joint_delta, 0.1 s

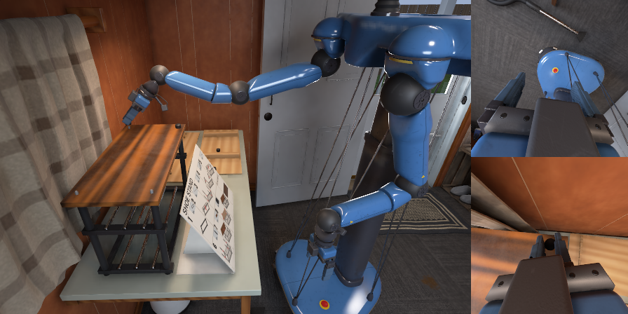R joints 5 67 45 7 -69 -10, 886 -256 1147, 68 6 -73, 9 -100 0, 23. L joints 6 -32 115 0 -83 0, 232 231 713, 0 0 -100, 10 -100 0, 94. Torso joints 675. Base. Camera 651 804 1549, -17 -85 -50, -98 19 -1

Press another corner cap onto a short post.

R500495500500505499477 B500500500
